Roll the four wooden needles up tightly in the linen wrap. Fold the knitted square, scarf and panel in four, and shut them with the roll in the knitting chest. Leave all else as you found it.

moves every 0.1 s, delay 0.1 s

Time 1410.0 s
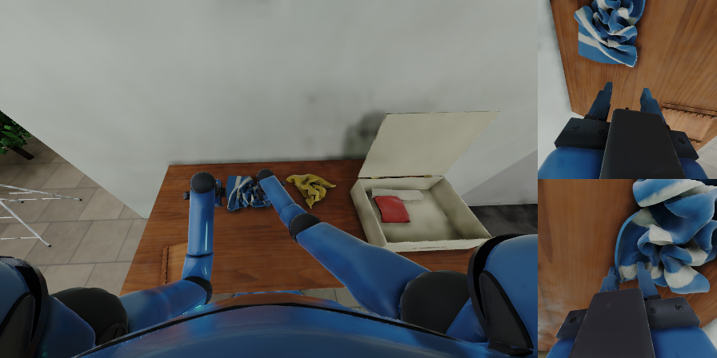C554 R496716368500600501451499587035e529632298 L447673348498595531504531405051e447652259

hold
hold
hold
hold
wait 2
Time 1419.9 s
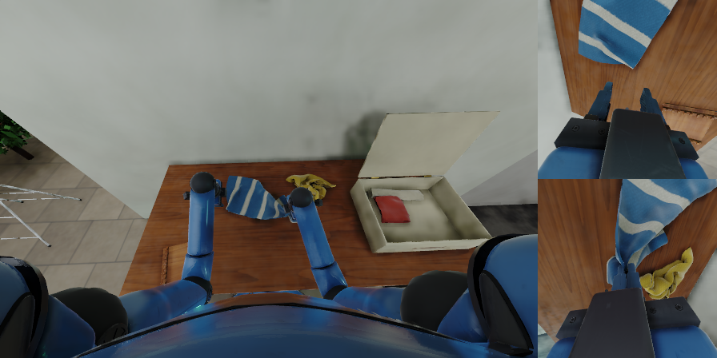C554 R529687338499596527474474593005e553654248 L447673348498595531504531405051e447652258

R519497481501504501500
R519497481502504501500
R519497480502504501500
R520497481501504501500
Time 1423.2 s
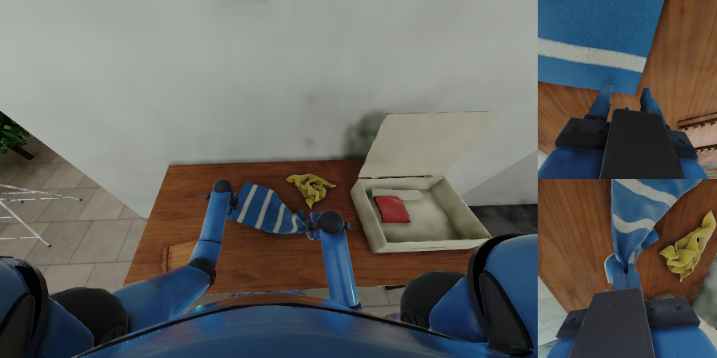C554 R547685320499595531486469594005e556653226 L454710349500600500468500405051e448649269

hold
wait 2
L500508500
L500515500
L500513500
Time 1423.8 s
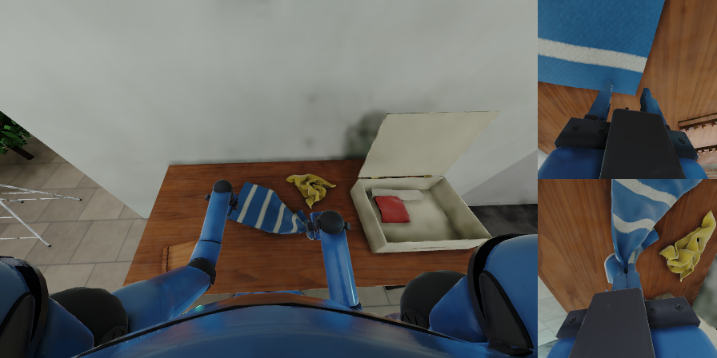C554 R547685320499595531486469594005e556653226 L454713348500600500469500405051e448649269

L500508500
L500505500
L500503500
hold
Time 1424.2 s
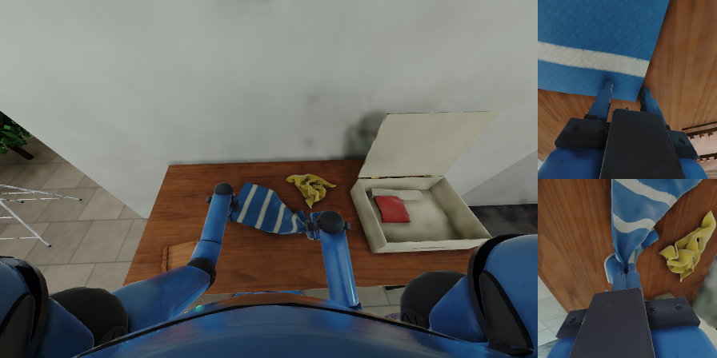C554 R547685320499595531486469594005e556653226 L454716348500600500469500405051e448649269

L500501500
hold
hold
hold
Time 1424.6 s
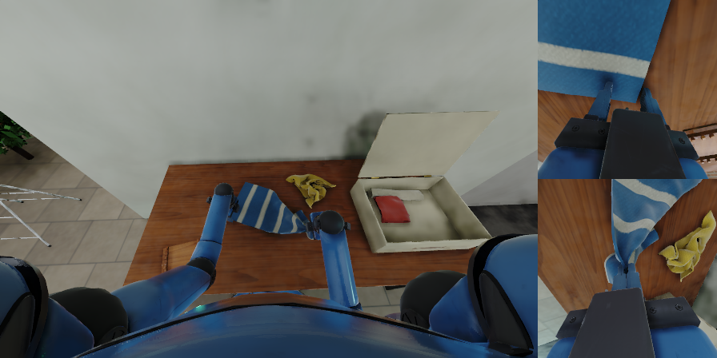C554 R547685320499595531486469594005e556653226 L454717349500600500469500405051e448649269

L500501499
L500502499
L500503500
L500503500500500500497
L500503499499500500496
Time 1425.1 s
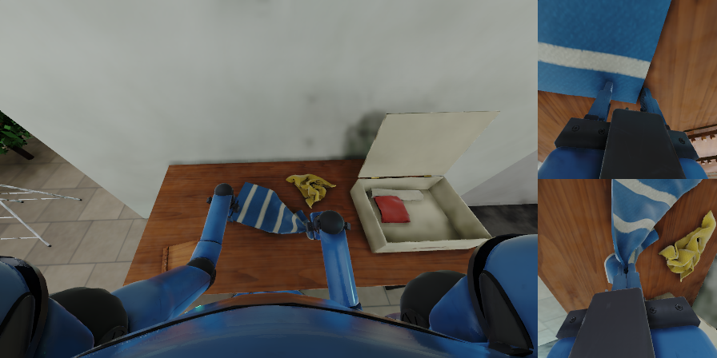C554 R547685320499595531486469594005e556653227 L454717349500600501469501405051e448649269

L500503499499500500509
L500503499499500500504
hold
hold
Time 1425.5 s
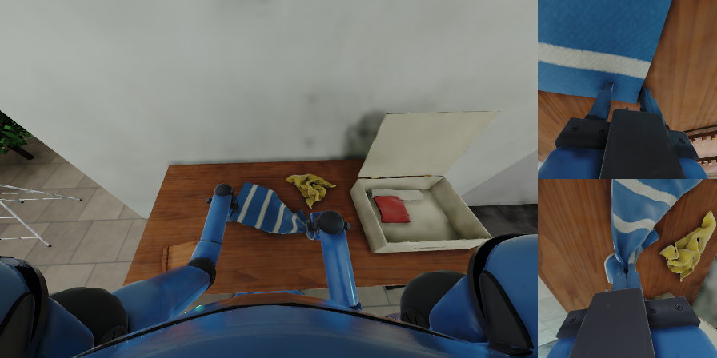C554 R547685320499595531486469594005e556653226 L454717349500600501469501405050e448649269

hold
hold
L500503499
L500503499499500500496
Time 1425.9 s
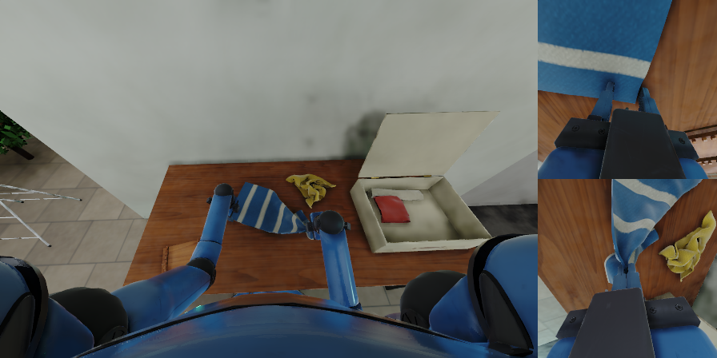C554 R547685320499595531486469594005e556653226 L454717349500600501469501405045e448649269

L501503500
L501504500499500500496
L501504501
L501503501499500501496
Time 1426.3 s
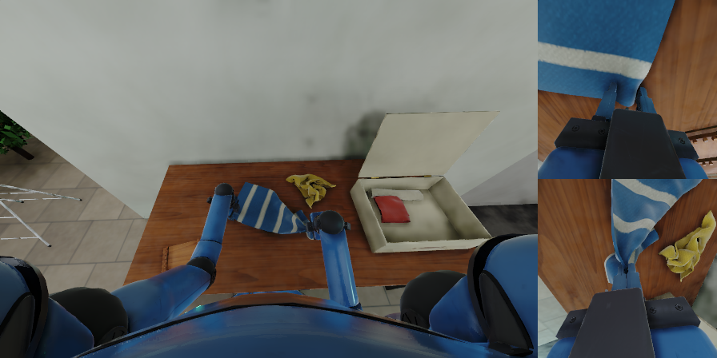C554 R547685320499595531486469594005e556653227 L454718350500600501469501405037e448649270

hold
L501503501499500500496
L501504502
L501503501499500500497
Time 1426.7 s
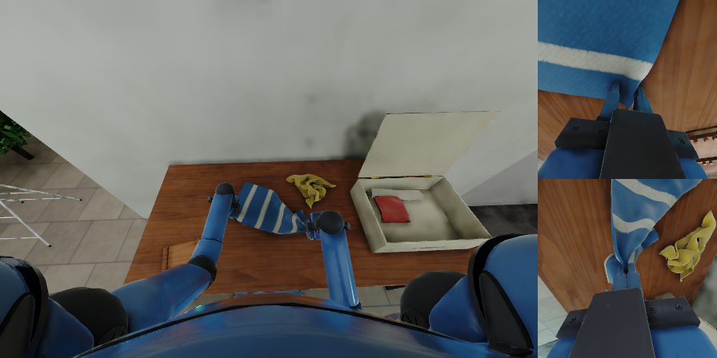C554 R547685320499595531486469594005e556653227 L454718351500600501469501405029e449649271

L501504501
L500504501499501500495
L501504502
L501504501499500500497
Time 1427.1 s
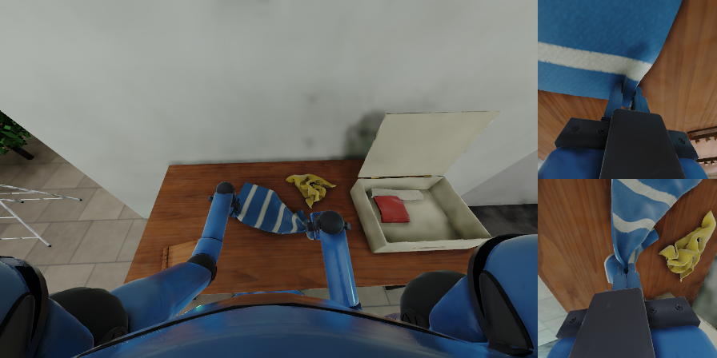C554 R547685320499595531486469594005e556653227 L454718351500600501468501405021e449648272

L501504502
L501504501499500500496
L501504502
L501504502499500500495
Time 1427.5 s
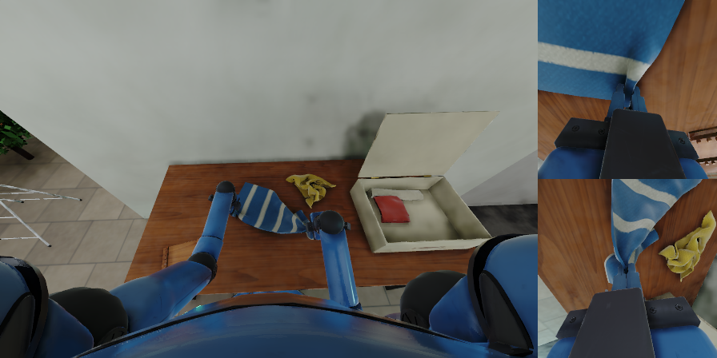C554 R547685320499595531486469594005e556653227 L455718352500600501469501405015e449648273

L501504502
L501504502499500500494
L501504502500500500494
L501505502
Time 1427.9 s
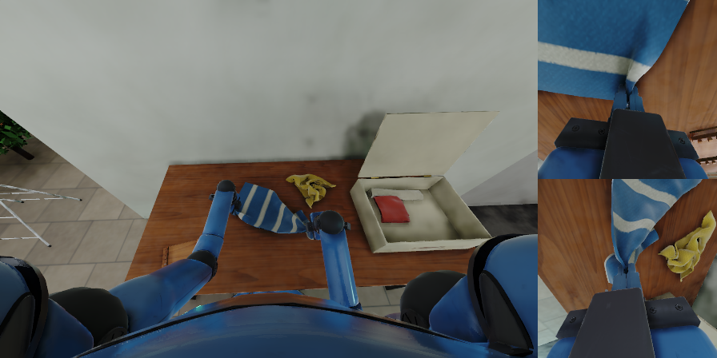C554 R547685320499595531486469594005e556653227 L455717353500600501469501405008e449647274

L501504502
L501504502
L501504503
L501504503
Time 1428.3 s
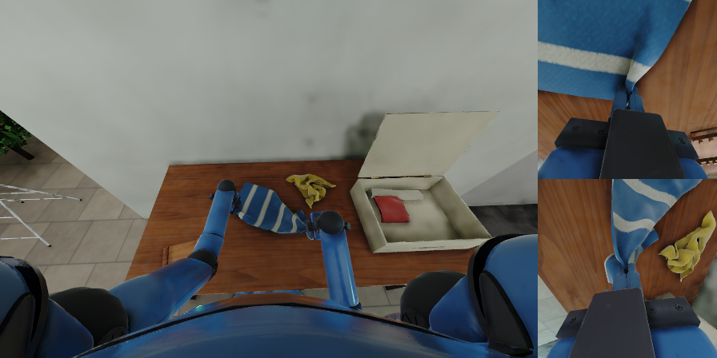C554 R547685320499595531486469594005e556653227 L456717354500600501469501405008e449647275

L501503502
hold
hold
L500504500
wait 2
R500498503501501500500 L499499500
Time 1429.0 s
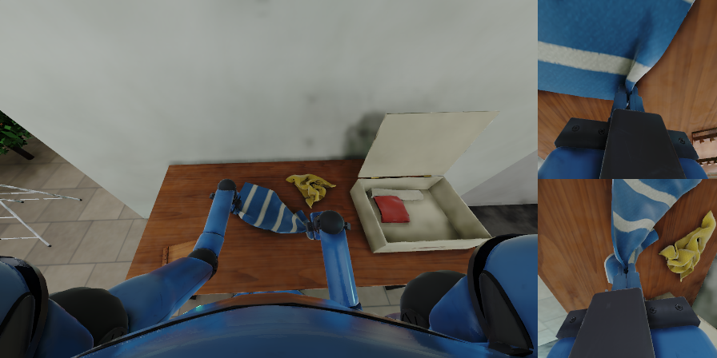C554 R547685320499595531486469594005e556653227 L456717355500600501469501405008e449647276

R500495505 L498493499501499500500
R500492506501501501500 L498486499503498500500
R500489507501501501500 L497479498504497500500
R501487508502501500500 L496474497504497500500
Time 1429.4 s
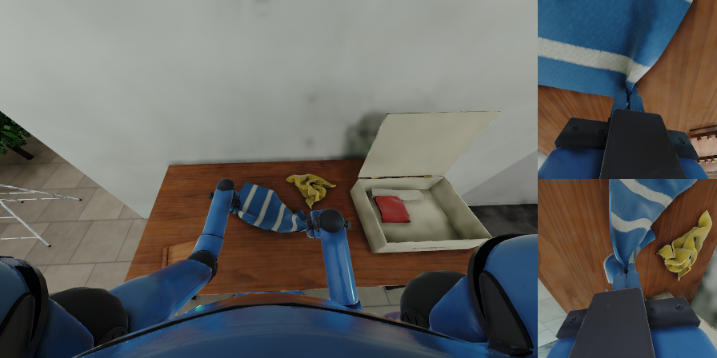C554 R547682322498595532488468594005e556653229 L455713354500600504471503404008e449648271

R501487509502502500500 L496472497504497500500
R500487509502502501500 L496472497504497500500
R500486510502501501500 L496472497504496500500
R500486510502501501500 L495472496505496500500
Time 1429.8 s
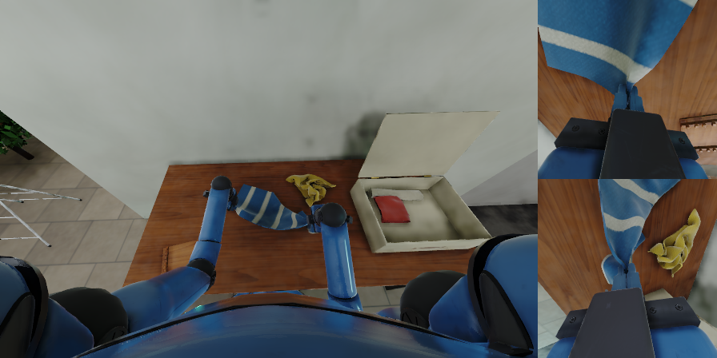C554 R547676326498594535489465593005e555654234 L453701353500599510476510404008e448650267

R500486510502501500500 L493473496505496500500
R500486509502502500500 L491473494505496499500
R500486509502502501500 L491474493506495499500
R500486509503501501500 L490474492506495499500
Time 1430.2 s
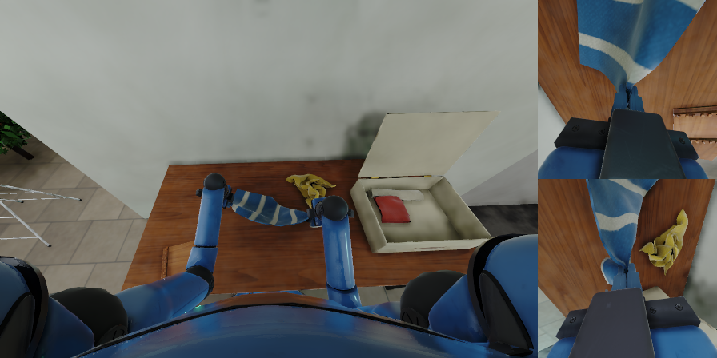C554 R547670330499593537491463593005e555654240 L450688350500598519482518403008e447652261

R501486510503501501500 L490475492506495499500
R501486510502502501500 L490475492506495499500
R501486509502502500500 L490475493506495499500
R500486510503501500500 L489474493506495499500
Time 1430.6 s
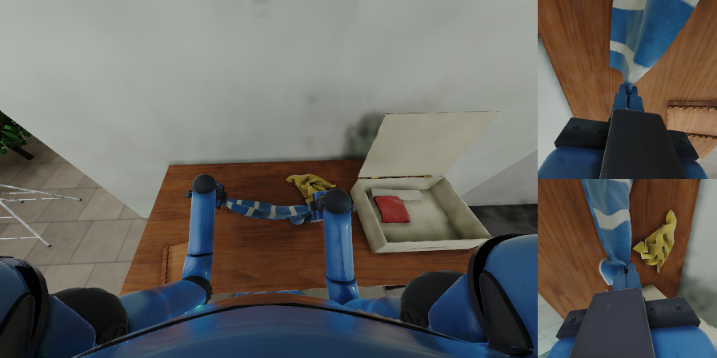C554 R547664335498592540494460592005e554654246 L446677347499596528490528405007e446653257

R500486510503501501500 L489474492506495499500
R501486509502501501500 L490474492506495499500
R501486509503501501500 L490474492506495499500
R501486509503501500500 L491474492506496499500
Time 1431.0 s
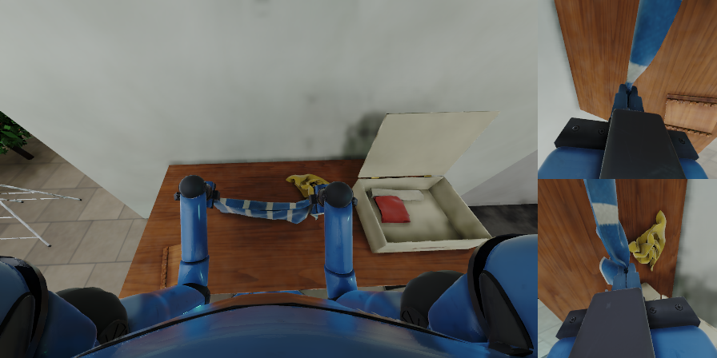C554 R547658339498590543495457590005e554654251 L441665344498593537498537407007e446653254

R501486509502501500500 L492474493505497499500
R500486508502501500500 L493475494505497499500
R500488507503501500500 L494478495504498499500
R500491505 L496483496503499500500
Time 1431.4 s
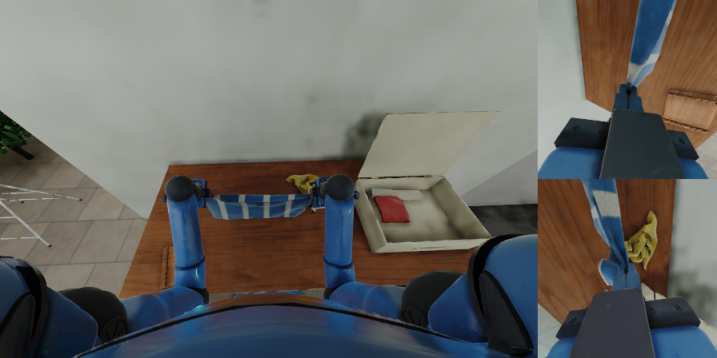C554 R547652343498589546496454589005e553653257 L438654340498589545503545411006e445653254

R501493504 L497487497502499500500
R501496502501500500500 L499493498
hold
hold
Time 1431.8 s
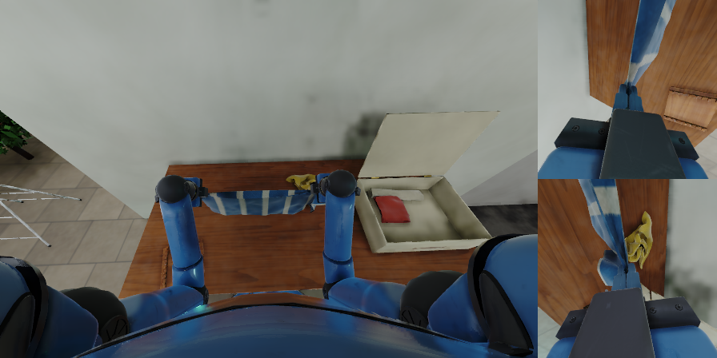C554 R547650344498588547496453588005e553653259 L437650339498588547504547412006e445653254

hold
hold
hold
hold
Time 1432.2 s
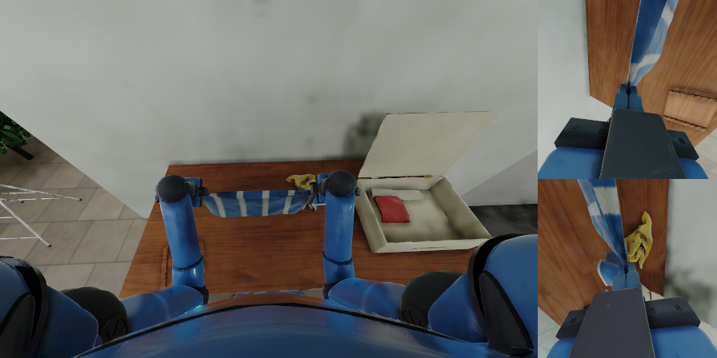C554 R547650344498588547496453588005e553653259 L437650339498588547504547412006e445653255

hold
hold
hold
hold
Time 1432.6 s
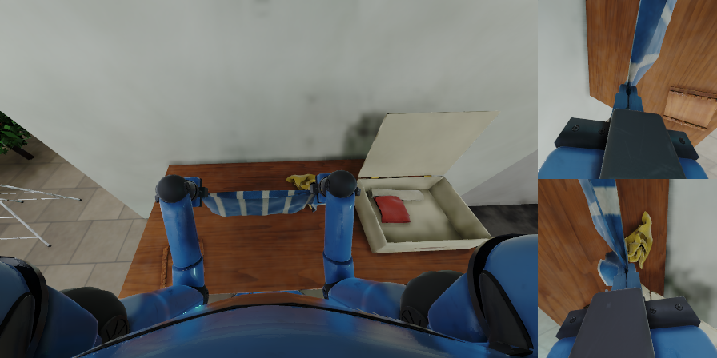C554 R547650344498588547496453588005e553653259 L437650339498588547504547412006e445653254

hold
hold
hold
hold
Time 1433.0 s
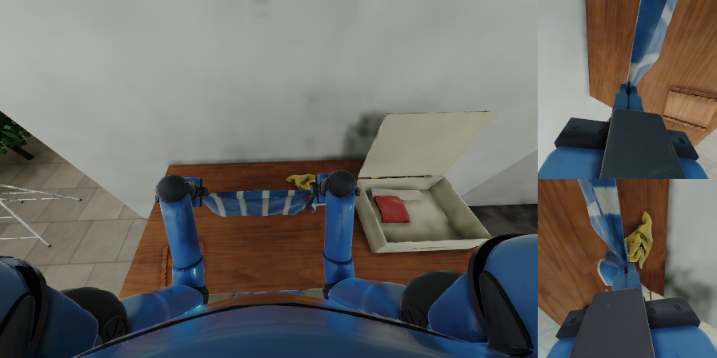C554 R547650344498588547496453588005e553653259 L437650339498588547504547412006e445653255

hold
hold
hold
hold
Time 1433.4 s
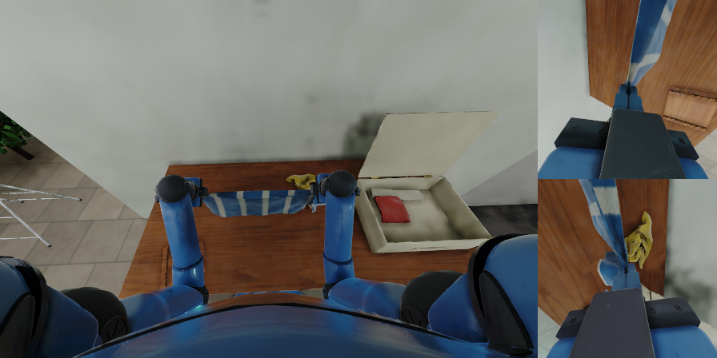C554 R547650344498588547496453588005e553653259 L437650339498588547504547412006e445653255

hold
hold
hold
hold
